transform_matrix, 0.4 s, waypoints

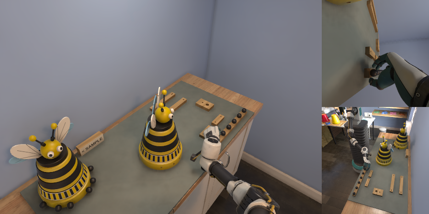R 370 -765 45, -22 -66 -72, 84 -51 21, 34, tips 15 22 124, 24 71 125, 6 71 126, -10 41 66, -22 39 59. Base. Camera 55 41 928, 50 -59 -63, -77 -64 -1
matrix: 0.499 0.837 -0.222 0.370 0.554 -0.506 -0.662 -0.765 -0.666 0.207 -0.716 0.045; gripper: 0.034; thumb: 0.015 0.022 0.124; index: 0.024 0.071 0.125; middle: 0.006 0.071 0.126; ring: -0.010 0.041 0.066; little: -0.022 0.039 0.059
base: 0.000 0.000 0.000

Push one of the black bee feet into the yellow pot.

matrix: 0.500 0.838 -0.220 0.370 0.554 -0.505 -0.663 -0.765 -0.666 0.209 -0.716 0.045; gripper: 0.026; thumb: 0.015 0.026 0.124; index: 0.024 0.067 0.125; middle: 0.006 0.065 0.125; ring: -0.010 0.041 0.065; little: -0.021 0.039 0.059
